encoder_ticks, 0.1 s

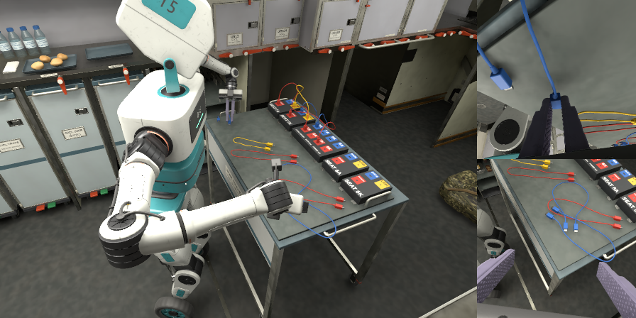R joints 128 71 -124 107 -46 67 120, 429 -228 1068, 6 62 -78, 99 -10 0, 128. L joints 80 109 -117 75 137 -83 -136, 161 548 851, 5 -64 -76, 100 9 0, 15. Torso joints 383. Base. Camera 387 -817 1728, -10 76 -64, 99 14 1
3503,2861,640,3261,1529,2811,3417,128,2956,3289,716,2903,3606,1107,497,15,383,0,0,2048

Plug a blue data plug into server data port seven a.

3503,2862,640,3261,1529,2810,3417,128,2938,3335,824,3022,3570,1099,612,0,383,0,0,2048
